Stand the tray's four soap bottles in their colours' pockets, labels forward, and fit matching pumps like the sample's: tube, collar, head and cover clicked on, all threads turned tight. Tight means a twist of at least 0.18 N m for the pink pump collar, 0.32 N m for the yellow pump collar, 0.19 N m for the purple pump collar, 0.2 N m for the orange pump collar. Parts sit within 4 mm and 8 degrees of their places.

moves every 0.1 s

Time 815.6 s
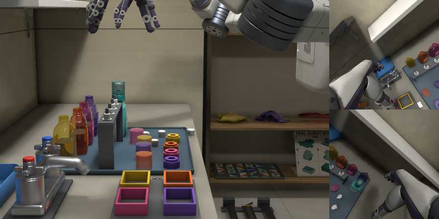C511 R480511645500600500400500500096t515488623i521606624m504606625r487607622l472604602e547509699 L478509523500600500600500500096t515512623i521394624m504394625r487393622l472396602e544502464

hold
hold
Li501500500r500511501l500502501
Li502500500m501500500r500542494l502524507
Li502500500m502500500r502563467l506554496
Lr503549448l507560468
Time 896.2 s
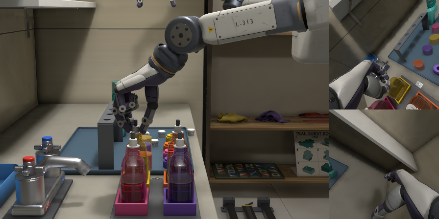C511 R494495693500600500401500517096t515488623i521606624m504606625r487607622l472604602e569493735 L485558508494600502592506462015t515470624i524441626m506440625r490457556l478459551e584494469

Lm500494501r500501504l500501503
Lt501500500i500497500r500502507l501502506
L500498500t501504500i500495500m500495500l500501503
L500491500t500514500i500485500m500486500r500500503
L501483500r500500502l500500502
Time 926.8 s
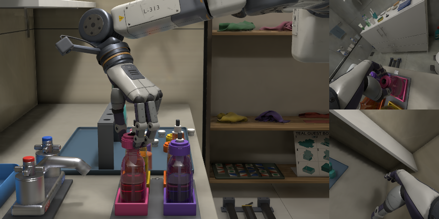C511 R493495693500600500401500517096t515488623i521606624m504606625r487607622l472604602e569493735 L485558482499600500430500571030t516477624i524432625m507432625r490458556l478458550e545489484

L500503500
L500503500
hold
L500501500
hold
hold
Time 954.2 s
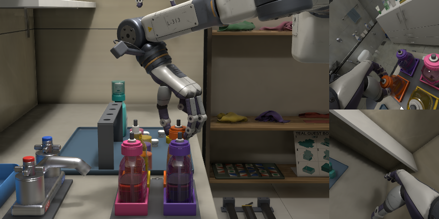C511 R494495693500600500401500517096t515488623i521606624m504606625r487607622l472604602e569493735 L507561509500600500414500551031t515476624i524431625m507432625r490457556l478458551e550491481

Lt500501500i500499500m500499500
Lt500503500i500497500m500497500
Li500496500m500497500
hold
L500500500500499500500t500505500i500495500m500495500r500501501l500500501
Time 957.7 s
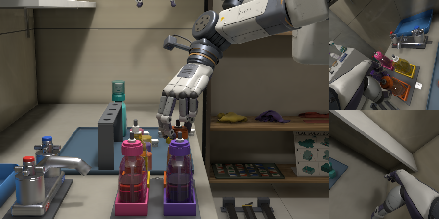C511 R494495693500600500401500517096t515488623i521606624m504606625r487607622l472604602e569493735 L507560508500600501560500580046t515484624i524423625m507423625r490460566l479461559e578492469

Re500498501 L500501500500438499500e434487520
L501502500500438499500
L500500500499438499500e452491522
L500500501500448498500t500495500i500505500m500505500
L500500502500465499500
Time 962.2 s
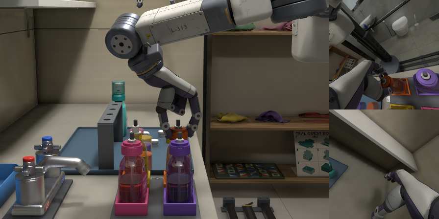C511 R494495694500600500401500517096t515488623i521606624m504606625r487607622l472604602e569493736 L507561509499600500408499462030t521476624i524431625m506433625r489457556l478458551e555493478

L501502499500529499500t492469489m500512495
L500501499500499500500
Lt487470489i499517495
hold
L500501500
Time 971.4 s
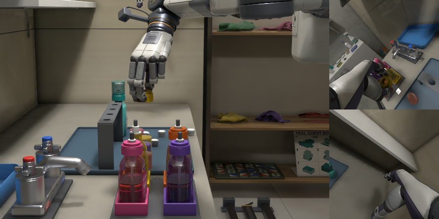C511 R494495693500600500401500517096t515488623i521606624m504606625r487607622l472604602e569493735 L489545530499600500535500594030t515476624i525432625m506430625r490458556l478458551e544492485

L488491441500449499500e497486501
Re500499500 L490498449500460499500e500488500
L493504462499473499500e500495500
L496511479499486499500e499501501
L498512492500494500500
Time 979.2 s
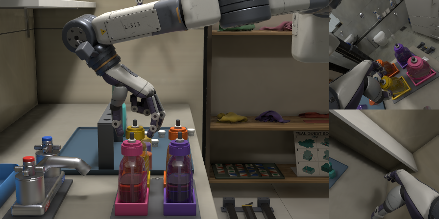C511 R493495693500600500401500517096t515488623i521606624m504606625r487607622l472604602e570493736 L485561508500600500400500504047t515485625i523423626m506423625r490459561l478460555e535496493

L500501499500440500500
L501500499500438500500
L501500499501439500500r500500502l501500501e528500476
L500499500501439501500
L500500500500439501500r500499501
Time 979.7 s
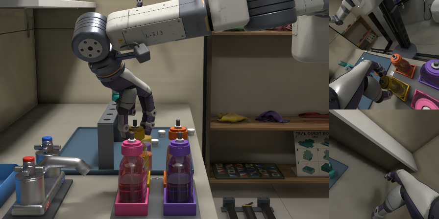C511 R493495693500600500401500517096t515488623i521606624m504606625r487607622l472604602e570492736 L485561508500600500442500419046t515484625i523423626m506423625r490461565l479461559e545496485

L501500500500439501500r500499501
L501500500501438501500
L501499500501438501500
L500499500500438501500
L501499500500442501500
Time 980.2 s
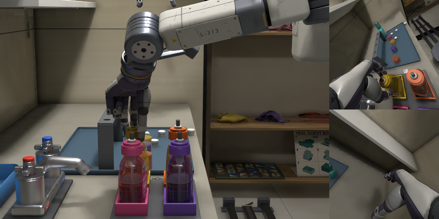C511 R494495693500600500401500517096t515488623i521606624m504606625r487607622l472604602e570492736 L485561508501600499546499411046t515484625i523423626m506423625r490460566l479461559e568493472

L500500500500450501500
L501500501500456501500
L500500501500460501500
L500500501500461501500
L500499501500463501500
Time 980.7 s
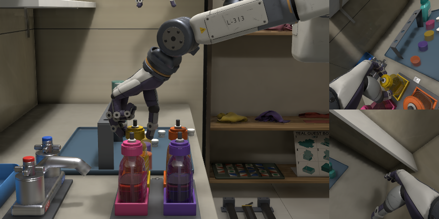C511 R494495693500600500401500517096t515488623i521606624m504606625r487607622l472604602e570492736 L485561508500600500592499461046t515484625i523423626m506423625r490460566l479461559e580489469

L500499501500462500500
L500500500500460500500
L499500500500457500500
L499500500500454501500
L498499500500448501500
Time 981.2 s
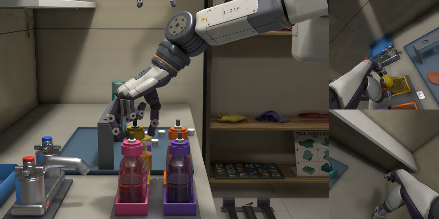C511 R494495693500600500401500517096t515488623i521606624m504606625r487607622l472604602e570492736 L485561508501600500596499528046t515484625i523423626m506423625r490460566l479461559e577490470

L499500500500442501500e461513510
L499500500500439500500
L499500500499438500500
L500500500500437499500e447511525
L500501500500438499500
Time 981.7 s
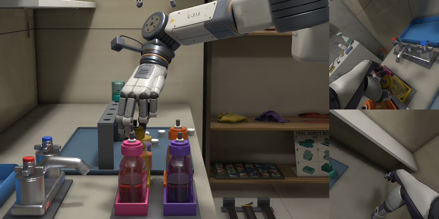C511 R493495693500600500401500517096t515488623i521606624m504606625r487607622l472604602e570492736 L485561508499600501539500592046t515484625i523423626m506423625r490460566l479461559e557496477

L500500500500438499500
L501500501500438498500e460510528
L501500501500438498500e467503525
L500500501500444499500t500494500i500505500m500505500e473494521
L500500501500460500500e482491514
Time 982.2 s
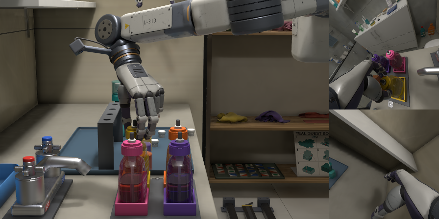C511 R493495693500600500401500517096t515488623i521606624m504606625r487607622l472604602e570492736 L485561508500600500439500579041t515481625i523426626m506425625r490460566l479461559e540498489

L500499500500478500500t500494500i500506500m500505500
L500500500500492500500t500501500i500506500m500505500e496496503
Li500506500m500505500
L500500500500500500500i500500499m500505500
Lm500505500
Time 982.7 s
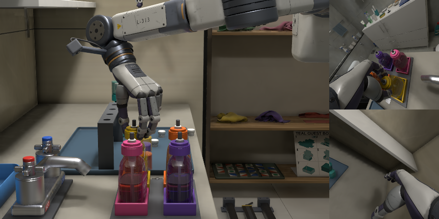C511 R494495693500600500401500517096t515488623i521606624m504606625r487607622l472604602e570492736 L485561508500600500430500571036t515482625i524430625m506432626r490460566l479461559e538496491

Lt500496499i500503499m500501499
Lt501484497i499509499m500505498r500500498l500500499
Lt501479495i499511498m500508496r500500497l500500497
L500500500500501500500t501478494i499511497m500510496
L500501500500510500500t502477494i499512497m500511496r500500497l501500497
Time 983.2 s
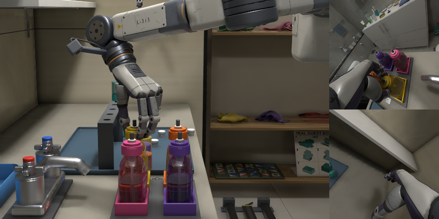C511 R493495693500600500401500517096t515488623i521606624m504606625r487607622l472604602e570492736 L485561508500600500431500572031t515479624i524432625m506433625r490460563l479461557e538496491

L500501500500522500500r500500497
L500502500500537500500t502478495i498512497l501499498
L500502500500547500500t502475493i498514496m500512495r500500497l500500498
L499501500501553500500t502476494i498513497m500511496l500500498
L499501500501555500500t502473492i498514496m500512495r499500497l500500498
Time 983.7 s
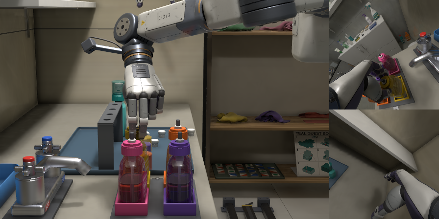C511 R494495693500600500401500517096t515488623i521606624m504606625r487607622l472604602e570492736 L485561508500600500489500599031t515479624i525433625m506433625r491460559l479460553e544495485

L499502500500556500500t503469490i497516495m499514494l500499498
L500502501500555500500r500499498
L501501501500555500500l500499499
L501501500500555500500i498517495r500498499l500499499
L501502500500555500500
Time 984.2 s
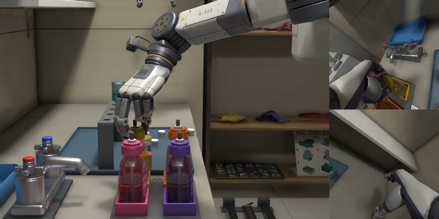C511 R493495693500600500401500517096t515488623i521606624m504606625r487607622l472604602e570492736 L485561508500600500571500571030t516478624i524432625m505433625r490458557l478459551e563492474

L501502500500556500500
L501502500501555500500
L501502499501555499500
L501502499501555499500
L501502500504551499500
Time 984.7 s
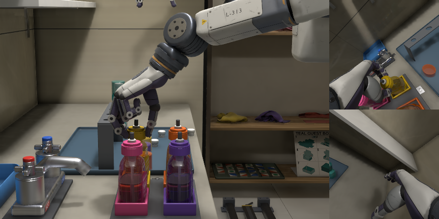C511 R494495693500600500401500517096t515488623i521606624m504606625r487607622l472604602e570492736 L485561508501600499599499489030t516478624i525432625m505433625r490458556l478458551e579490469

L501502501507546498500
L501502501507545497500
L501503500502552499500
L501503498497562503500
L500503498497565504500
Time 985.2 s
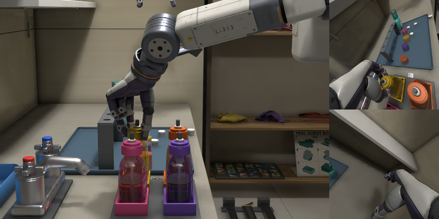C511 R494495693500600500401500517096t515488623i521606624m504606625r487607622l472604602e570492736 L485561508501600500557499418030t516478624i525433625m505434624r490458556l478458551e574491470

L500503499499562503500
L500502500500557500500
L500502499500555499500i497518494m501513495r500499499
L500502499500556498500
L500502500500556498500
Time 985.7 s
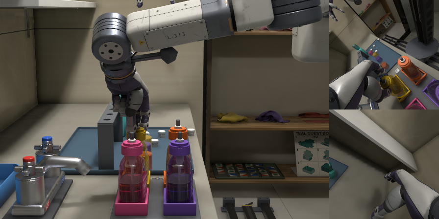C511 R494495693500600500401500517096t515488623i521606624m504606625r487607622l472604602e570492736 L485561508499600500477500403030t515478624i525433625m506433625r490457556l478458551e554496479

L501502500499556499500
L501502500499554499500
L501501499500552499500
L500501499500548498500
L500502499499543499500
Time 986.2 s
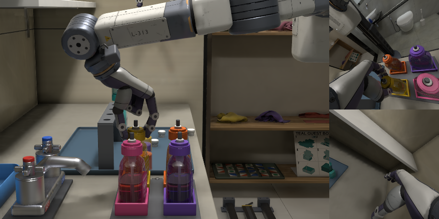C511 R494495693500600500401500517096t515488623i521606624m504606625r487607622l472604602e570492736 L485561508499600501409500459030t520479624i524432625m506435624r490457556l478458551e539498490

L500502499499539499500t498469490m500512496
L500502498499537499500
L500502498499538499500t492469490m500509497
L499502498499538499500
L499502498499530500500t487469490m500507497
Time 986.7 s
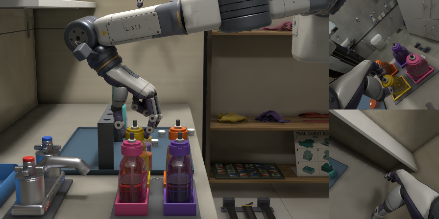C511 R494495694500600500401500517096t515488623i521606624m504606625r487607622l472604602e570492736 L485561509500600500402500517028t527477624i522431625m506438624r490457556l478458551e535498493

L499501499500493500500t485470490
Lt482471490i499521494
hold
hold
Lt486471490i499520494
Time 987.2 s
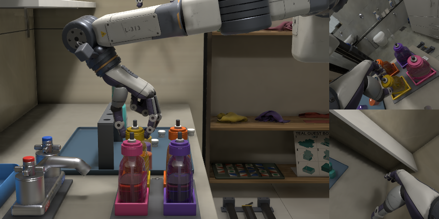C511 R494495693500600500401500517096t515488623i521606624m504606625r487607622l472604602e570492736 L485561508500600500400500505029t522477624i523431626m506436624r490457556l478458551e536499493

R500500500 L501501500t490479494i499514496m500506498
Lt497494499i500504499m500502499
Lt500501500i500499500m500499500
Lt500503500i500496500m500496500
Lt498504499i500495500m500492500r500500501
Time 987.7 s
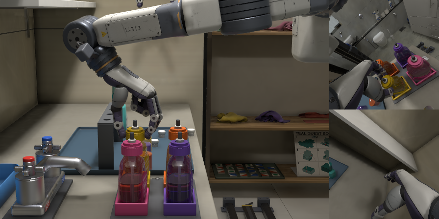C511 R494495693500600500401500517096t515488623i521606624m504606625r487607622l472604602e570492736 L485561508500600500400500505035t523481624i523428625m505433624r490457556l478458551e536499493

Lt495505500i500493500m500489501r500501502l500501501
Lt494502500i501497500m501492501r500502506l500502505
L500500500t495500500r500501504
L500498500t497502500i501497500m501496500
L500492500i500497500r500502503l501501503e500491499
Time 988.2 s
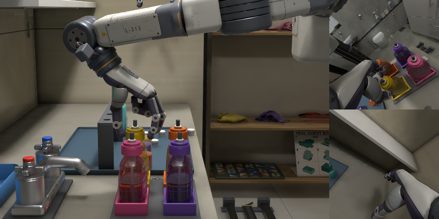C511 R494495693500600500401500517096t515488623i521606624m504606625r487607622l472604602e570492736 L485561508500600500400500506046t516484624i524423625m506423625r490459561l478461555e536499493

L500483500r500502504l501501503e500482498
L500473500e499472498
Re500499500 L500467500l500500502e500469499
L500469500r500499501e501472500
L500476499r500499501e501479500
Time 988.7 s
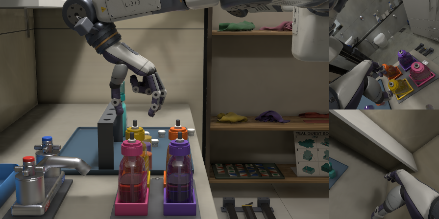C511 R494495693500600500401500517096t515488623i521606624m504606625r487607622l472604602e570492736 L485549508500600500400500506050t516486624i524421625m507421625r490460565l479461559e536487492

L500488499e499488501
hold
hold
L500500500
hold
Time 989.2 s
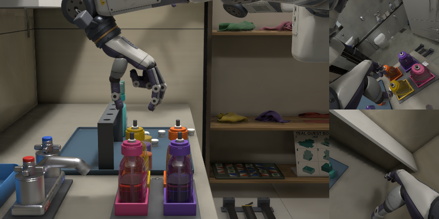C511 R494495693500600500401500517096t515488623i521606624m504606625r487607622l472604602e570492736 L485547508500600500400500506050t516486624i524421625m507421625r490460566l479461559e536484492

hold
hold
L499500501
hold
hold
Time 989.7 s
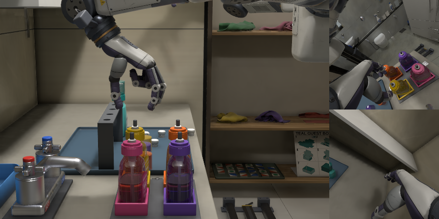C511 R494495693500600500401500517096t515488623i521606624m504606625r487607622l472604602e570493736 L485546508500600500400500506050t516486624i524421625m507421625r490460566l479461559e536484493

hold
hold
Lt499503501i499495501m499505498
Lt499512501i496486501m498518487
Lt499520500i494479499m499530470
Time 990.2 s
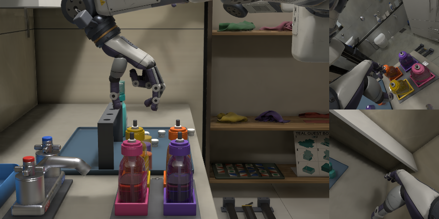C511 R494495693500600500401500517096t515488623i521606624m504606625r487607622l472604602e570493736 L485546508500600500400500506056t515494625i521410627m505435616r490460566l479461559e536484493

Lt500521498i494480497m501528458
Lt501514497i496488497m502515466
hold
Lm500500493
hold
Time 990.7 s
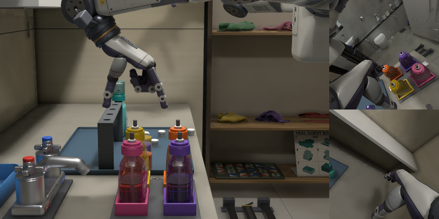C511 R494495693500600500401500517096t515488623i521606624m504606625r487607622l472604602e570493736 L485546508500600500400500506071t515512623i516395623m506456575r490460566l479461559e536484493

Lt499499501i499502501
L501499504t499482502i499519502
L503498510t500482502i500518502
L507499525500498500500i500512500
L511504540499493500500t500491499i500510499
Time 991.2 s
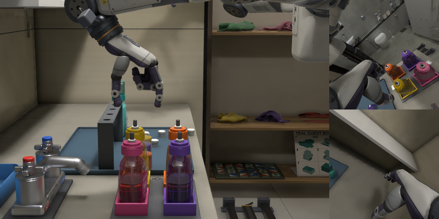C511 R494495693500600500401500517096t515488623i521606624m504606625r487607622l472604602e570493736 L487546514500600500400500504045t515494625i515413626m506456574r490460566l479461559e536484492

L515509555498488500500t500489500i500511500e495502505
L517513563497483500500t500488500i500512500e493503507
L519515567497478499500t500489500i500511500e490503510
L519516568497474499500t500491500i500505500e489506511
L518517567497472499500t500498500i500504500e491507510
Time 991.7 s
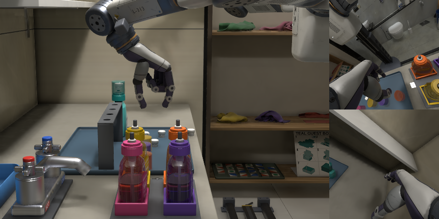C511 R494495693500600500401500517096t515488623i521606624m504606625r487607622l472604602e570492736 L495553543501600494404500473021t515478625i515428625m506456574r490460566l479461559e532486496

L518517567497471499500t500497500e489509512
L518518568497469498500t500496499i500505499e489509513
L518518568496468497500t501485496i501515496m500500497r500500498l500499498e488506514
L517519568497467497500t501493499i501507499m500500499r499500500l500499500e488508516
L517519567497467496500t500503501i500495501m500500501l500500501e487508518
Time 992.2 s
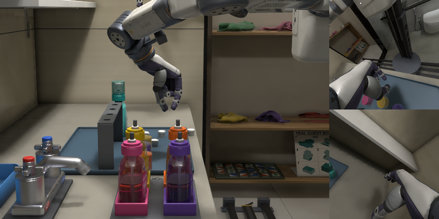C511 R494495693500600500401500517096t515488623i521606624m504606625r487607622l472604602e570493736 L504561575509599490429499430006t516468623i516439624m506456573r490460565l478461559e526489503

L517519567498468496500i499491502r500500502e488509518
L517520566498469496500e486507522
L517520566499471497500e485507526
L517521566499472497500t500501500e484507530
L517521566500475497500e483507536
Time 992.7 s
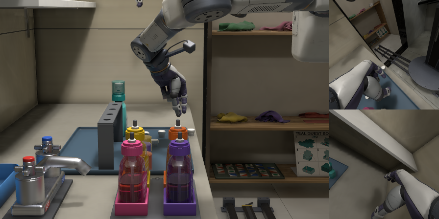C511 R494495693500600500401500517096t515488623i521606624m504606625r487607622l472604602e569492735 L512569602519598492465499406017t515475624i515431625m506456574r490460566l478461560e520492515

L517524565500477497500e482506543
L516523559500483498500e484505544
L514523549500488499500e487506542
L511521533501494500500e492507531
L507519517e496508519
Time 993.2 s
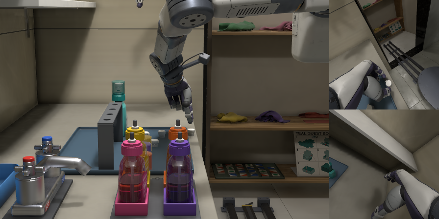C511 R494495693500600500401500517096t515488623i521606624m504606625r487607622l472604602e569493736 L520580629524597497490500401017t515475624i515431625m506456574r490460566l478461560e513495534

L503513505e499507507
Le500505502
L500502500
hold
hold
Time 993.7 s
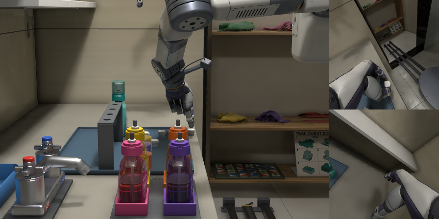C511 R494495693500600500401500517096t515488623i521606624m504606625r487607622l472604602e570493735 L521583629524597498490500401017t515475624i515431625m506456574r490460566l478461560e513497536

hold
hold
L499505500
L498511501500499500500
L500515501
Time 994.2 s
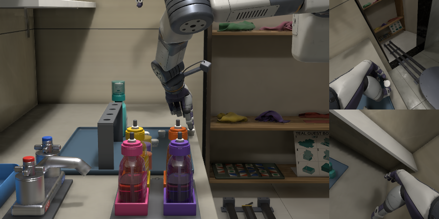C511 R494495693500600500401500517096t515488623i521606624m504606625r487607622l472604602e570493736 L520584629524597498490500400017t515475624i515431625m506456574r490460566l478461560e513499536

L501513501t500495500i500504500
L502509500
L501506500t500495500i500504500
L501503500t500496500i500504500
Lt500496500i500504500
